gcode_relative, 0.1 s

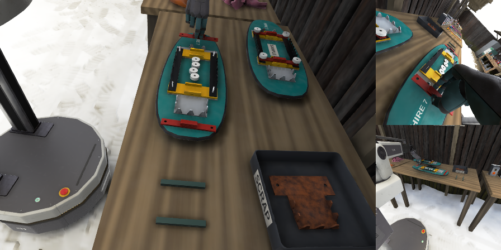R 707 187 935, 0 0 -100, 5 -100 0, 10, tips 16 35 121, 24 61 122, 6 59 123, -8 28 65, -17 31 57. Base. Camera 705 -640 1338, 1 68 -73, 99 10 10

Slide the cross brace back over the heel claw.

G91 G1 X0.6 Y-18.3 Z4.2 A-0.6 B0.0 C0.9 S0.0
